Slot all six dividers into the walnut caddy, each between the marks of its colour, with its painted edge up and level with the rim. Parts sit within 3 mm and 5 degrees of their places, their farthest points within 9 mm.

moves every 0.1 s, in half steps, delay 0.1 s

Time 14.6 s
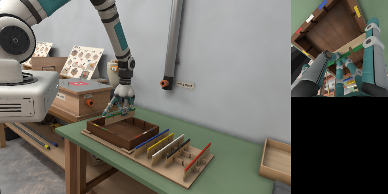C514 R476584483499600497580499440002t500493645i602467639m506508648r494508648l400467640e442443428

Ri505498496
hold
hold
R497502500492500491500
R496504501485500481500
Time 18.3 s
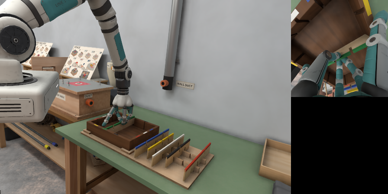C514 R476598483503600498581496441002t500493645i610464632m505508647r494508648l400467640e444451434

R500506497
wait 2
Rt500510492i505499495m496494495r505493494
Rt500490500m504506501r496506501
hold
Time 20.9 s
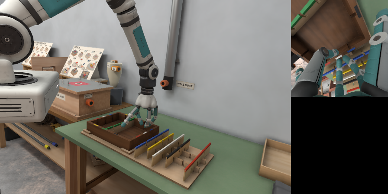C514 R508589459501600500580500440018t500483647i612464630m510514647r490513647l387464629e459447417

R554508455
R541512468
R527514479
R511514489500502500500
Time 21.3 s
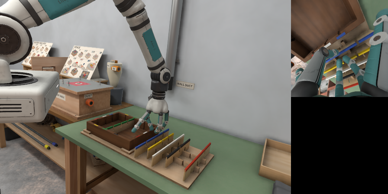C514 R518592452500600500580500440018t500483647i612464630m510514647r490513647l387464629e465450414

R501512496
hold
hold
hold
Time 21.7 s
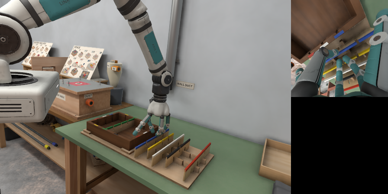C514 R518594452500600500580500440018t500483647i612464630m510514647r490513647l387464629e466452414

hold
R500514497
R500528497
R499530499
R499520499
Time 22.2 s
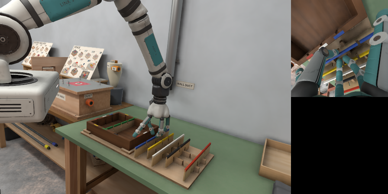C514 R518598452500600500580500440018t500483647i612464630m510514647r490513647l387464629e468455415

R497508497
hold
hold
hold
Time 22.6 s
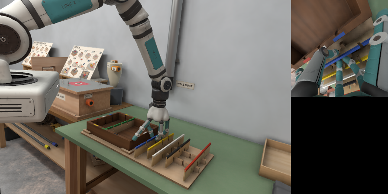C514 R518600452500600500580500440018t500483647i612464630m510514647r490513647l387464629e468456416

Rt500502500m498498500r501499500
Rt500505500m496496500r503496500
Rt500505500m496495500
Rt500505500m496495500r503496500
Rt500505500m496495500r503495500
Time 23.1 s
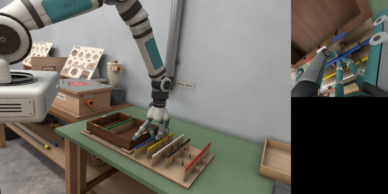C514 R518600452500600500580500440008t500488647i612464630m507510648r492510647l387464629e468456416

Rt500505500m496494501r504495500
Rt500501499m497496500r503497499
Rt500511493i498501502m493490492r507492493l503501502
Rt500521484i495502505m487482483r512484485l506502505
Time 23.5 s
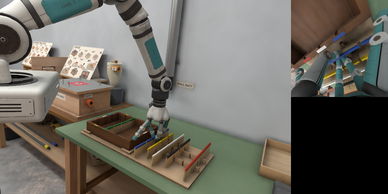C514 R518600452500600500580500440004t500489647i612464630m506507649r493508648l388464630e468456416

Rt500529478i494502505m483478478r516480480l506502505
R499494499t500527479i494502505r515481482l506502505
R499480499t500526480i494502505l506502505
R499464499i494502505l506502505
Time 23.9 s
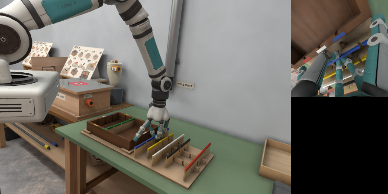C514 R518598452500600500580500440002t500491646i606466636m505507647r494507646l395466635e467455415

R500440497i494502505l506502504
R499424499500498500500i496501503l506502504
R494428503500490500500l507502504
R489446508500482500500l507502504
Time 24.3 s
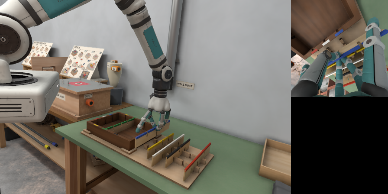C514 R518585452500600500582500442002t500492646i600468640m505507647r494507646l402468640e462446412

R481464515500472500500l507502504
R477478522500466500500l507502504
R470490526500462500500
R467494532500462500500
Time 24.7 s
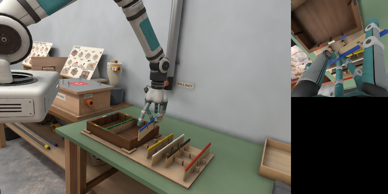C514 R513580457500600500593500463002t500492646i600468640m505507647r494507646l410471645e458443413

R466496534500462500500
R464498532500462500500
R466498531501464499500
R466498534501464499500
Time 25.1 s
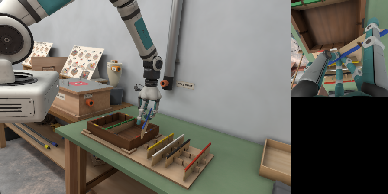C514 R506580465501600500599499490002t500492646i600468640m505507647r494507646l411471645e454443417

R467498532500462500500
R466498534499462499500i499500500m484478479r514481483
R464498532499462499500
R464498532500462500500
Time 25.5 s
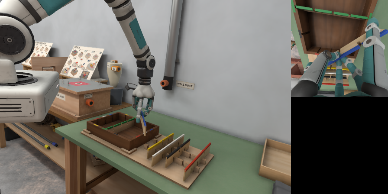C514 R499580472502600499598498518002t500492646i599468641m505507647r494507646l411471645e451443420

R467498532500464500500i496501502r514481484
R467498532500464500500i495502503
R466498531500462500500i494502503
R464496532500462500500
